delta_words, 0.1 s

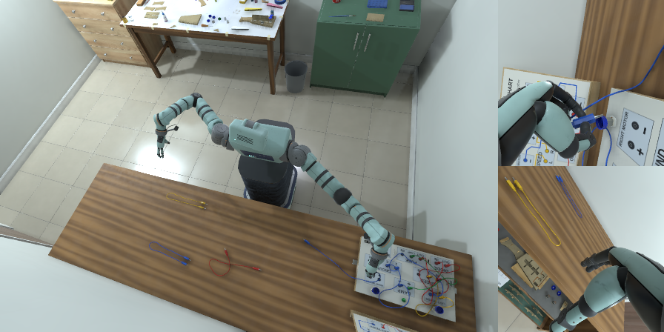R -668 1254 796, -14 99 6, -30 1 -95, 81, tips 13 -10 103, 18 89 104, 3 90 105. L 398 1298 102, 34 90 -28, 63 0 77, 2, tips 14 -26 90, 16 -45 92, 5 -38 52. Base. Camera 1446, -11 88 46, 99 13 0

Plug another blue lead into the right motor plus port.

R right 0 L right 35 down 12 near 18 tipnear 8 cw 1 tipright 10 close 2t503479487i505521481m500500500 B500500500
